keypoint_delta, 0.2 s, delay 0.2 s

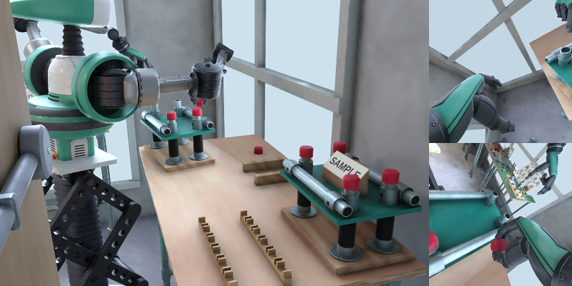R -68 355 1609, 0 100 0, -87 0 50, 27, tips 14 25 124, 24 66 125, 7 68 125, -10 43 56, -22 42 51. L -341 284 1818, 0 100 1, -85 0 -53, 87, tips 15 4 124, 24 -98 125, 6 -98 125, -10 -41 66, -21 -39 59. Base. Camera 566, -1 32 95, 100 3 0

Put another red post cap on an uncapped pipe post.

R420475543486501506512501491t505536485i497482494m499482492r500499500l500500500 L500500500496500498503500502t500501501i500500500m500500500l500500500 B500500500
